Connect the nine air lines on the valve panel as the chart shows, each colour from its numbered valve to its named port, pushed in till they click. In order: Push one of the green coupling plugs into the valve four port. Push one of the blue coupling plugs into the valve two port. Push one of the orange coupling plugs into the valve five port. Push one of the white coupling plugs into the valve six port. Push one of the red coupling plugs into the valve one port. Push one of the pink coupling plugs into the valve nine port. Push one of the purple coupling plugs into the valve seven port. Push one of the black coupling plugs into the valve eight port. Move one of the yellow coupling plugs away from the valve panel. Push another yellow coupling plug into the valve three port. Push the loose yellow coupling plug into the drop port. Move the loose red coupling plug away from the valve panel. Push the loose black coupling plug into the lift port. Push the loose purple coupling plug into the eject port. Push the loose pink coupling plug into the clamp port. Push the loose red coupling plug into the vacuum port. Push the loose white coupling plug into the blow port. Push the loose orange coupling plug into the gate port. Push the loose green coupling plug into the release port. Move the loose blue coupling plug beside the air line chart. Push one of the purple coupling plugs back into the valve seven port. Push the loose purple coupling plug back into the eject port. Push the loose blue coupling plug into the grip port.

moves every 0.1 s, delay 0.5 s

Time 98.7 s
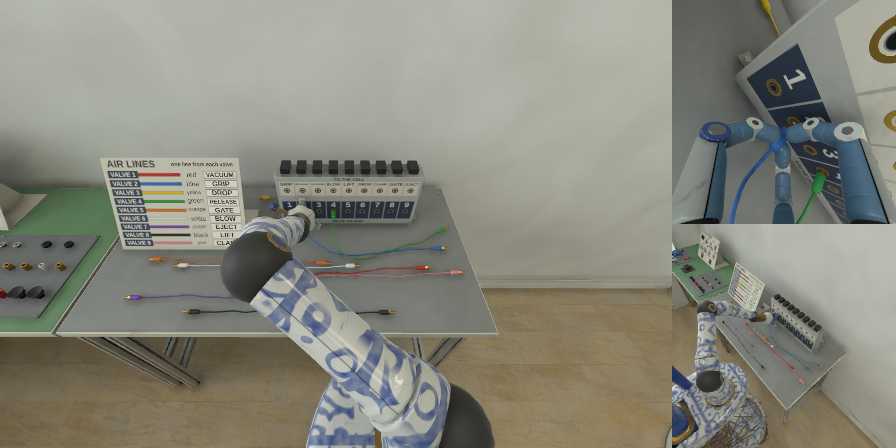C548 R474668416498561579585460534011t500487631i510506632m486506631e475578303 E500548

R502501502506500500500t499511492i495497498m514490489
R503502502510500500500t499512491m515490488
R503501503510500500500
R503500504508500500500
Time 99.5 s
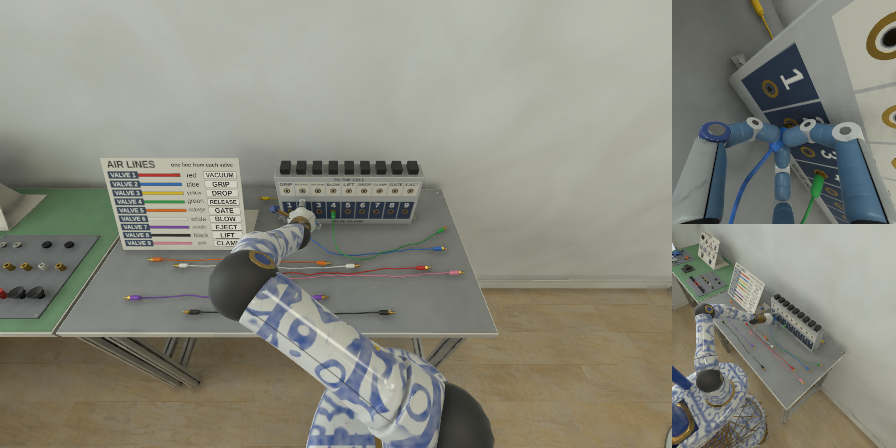C548 R475669416497554584585457530009t500486631i507503628m486506631e470585300 E500548

Rt499512491i498499501
hold
Rt500510493m512493491
R501500505t500503498i499500500m504497497
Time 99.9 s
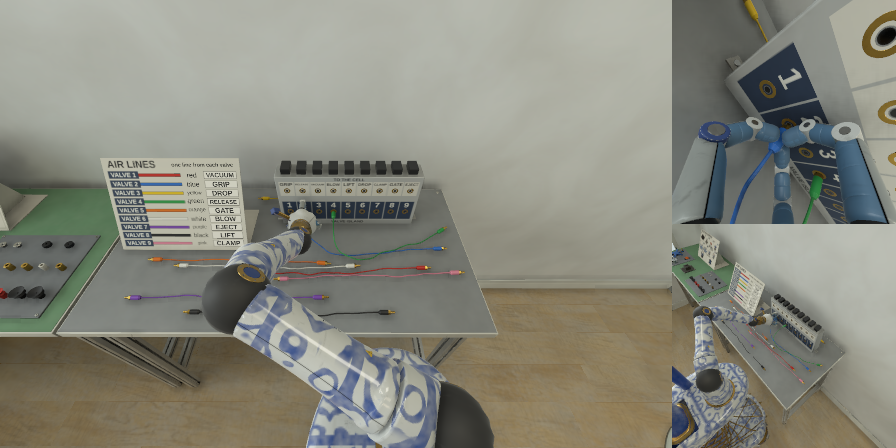C548 R475669417497550587585456528008t500486631i507503627m486505631e466590298 E500548

R501500504t500499500i501500500m500500501
R501500502t500499500i501501500m499501500
R502501498501501500500t500498500i502501500m498501500
R502503492505501500500i502501500
R501504488511501500500t500499500
R500503486514502500500m501500500
R500502486515502500500t500500499m501500500
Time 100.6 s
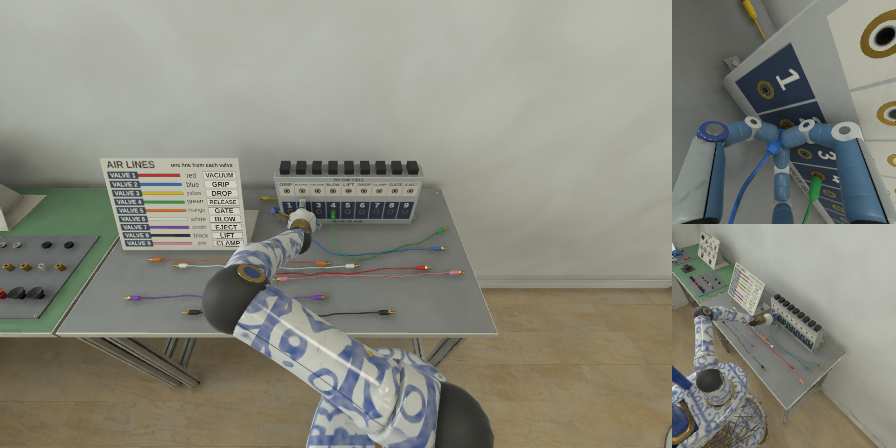C548 R475668417497549587585456528010t500484631i507502627m485505631e466590297 E500548

R500503487515502501500
R499502488514501501500i502502501e491561463
R500501492509501500500t500500501i504504503m500502501e496543474
Ri505504504e499521487
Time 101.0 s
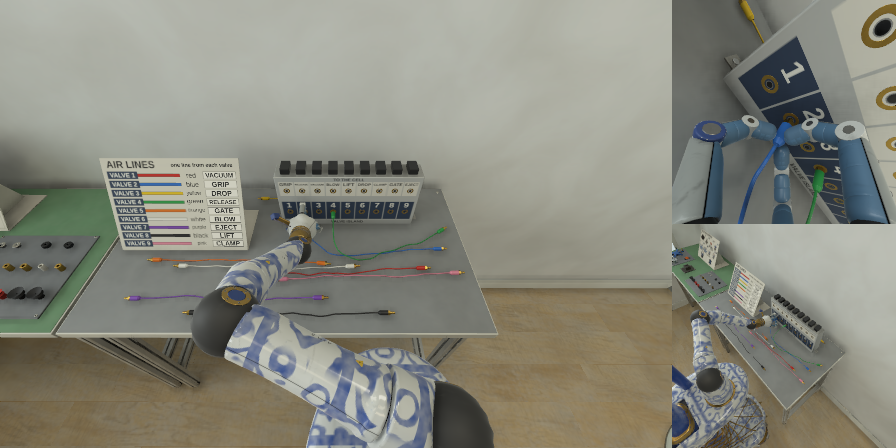C548 R475669414498541591586453523015t500482632i510504628m484506631e462597292 E500548

Ri504503504m499502502
R500500500501500500500
Rm499501501
Rm500501500
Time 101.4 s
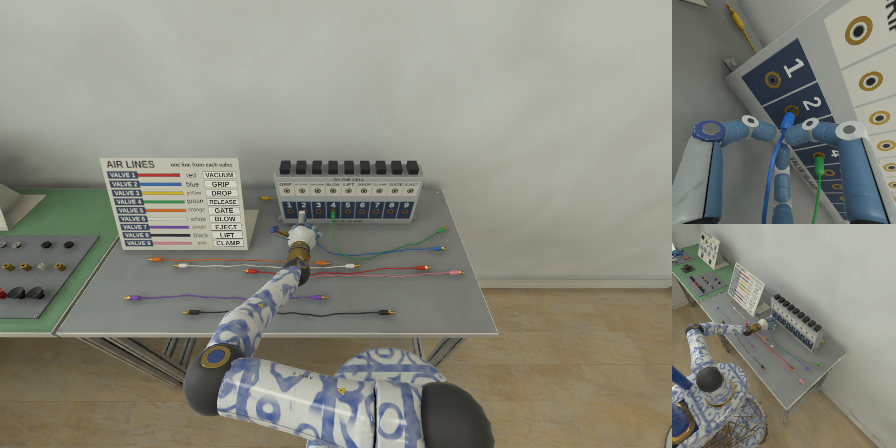C548 R474669409499523597586451512014t500482631i510505628m485506631e456618278 E500548

R500500500t500503500i498499500m503499500
Rt500505500i496498500m505498500
hold
Rt500504500i496498500m504498500
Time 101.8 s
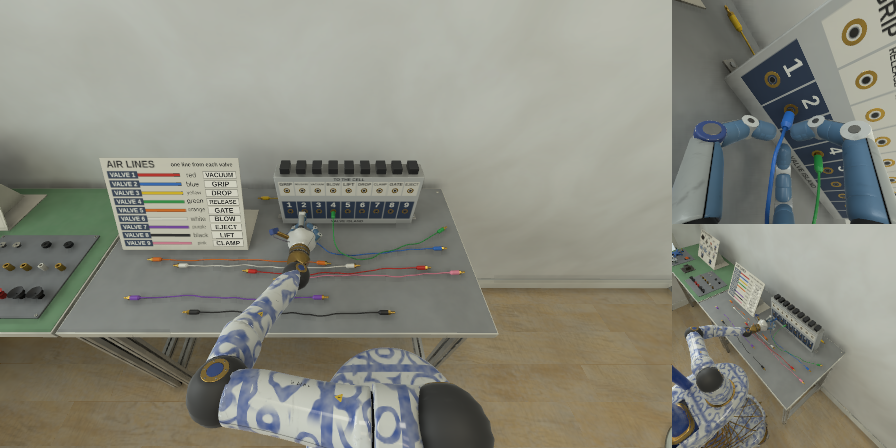C548 R474669409500521598586451511019t500482632i515508632m484508633e456623275 E500548

Rt500504501i496498501m504497500
Rt500504501i496498501m504497500
Rt500504500i496498500m505497500
Rt500505500i495497500m505498500
Rt500505499i495497499m505497499
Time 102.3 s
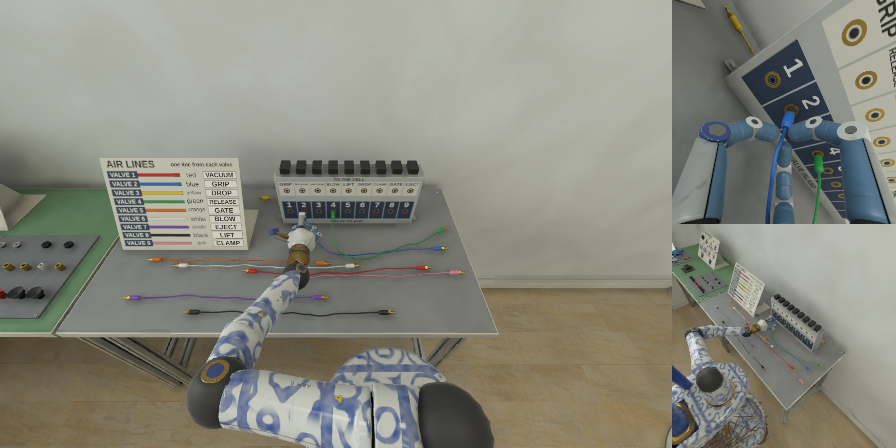C548 R474669409500521598586451511012t500486632i512507632m488507633e456624275 E500548

Rt500501499i495497499m501499499
Ri494496498
Rt500507495i492495493m508495494
Rt500516488i482490481m519489482
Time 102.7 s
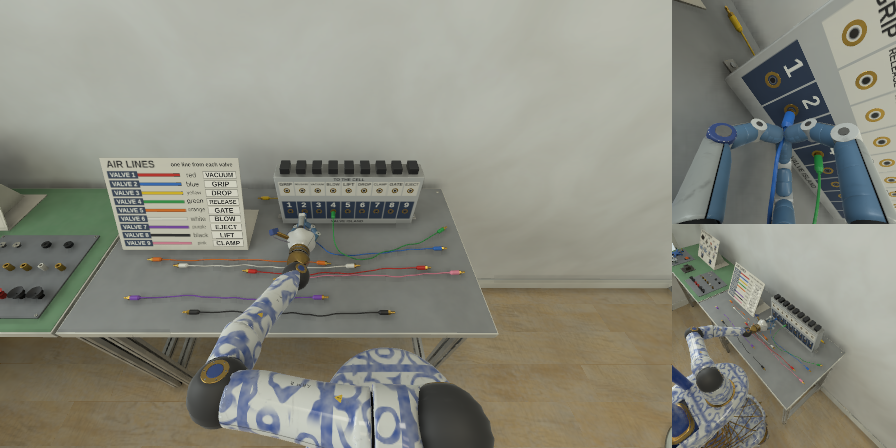C548 R474669409500521598586451511002t500491633i508504633m492504633e456624275 E500548

Rt500523480i474485468m527485469
Rt500524478i472484465m528483466
Rm527483467
R500500501
R500500504
R500500507
R500500509m527484468
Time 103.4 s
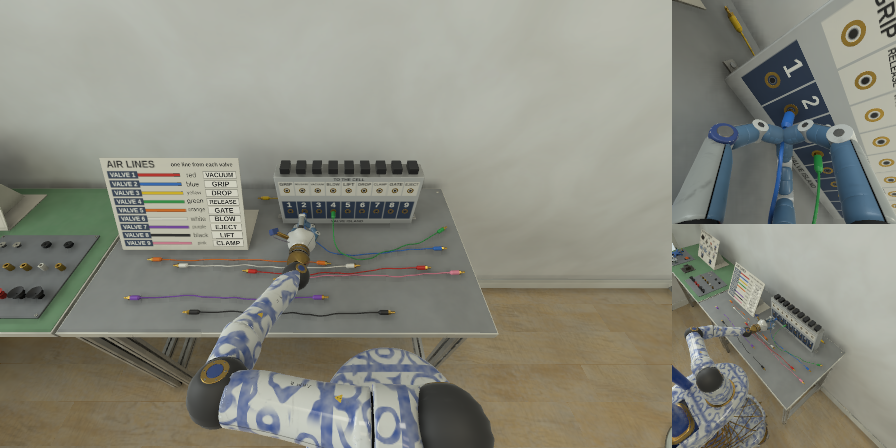C548 R474669409500521598586451511000t500492633i505503633m494504632e456624275 E500548

R501500510i473484467
R501500512
R501500514t500523479
R500499515
R500499516
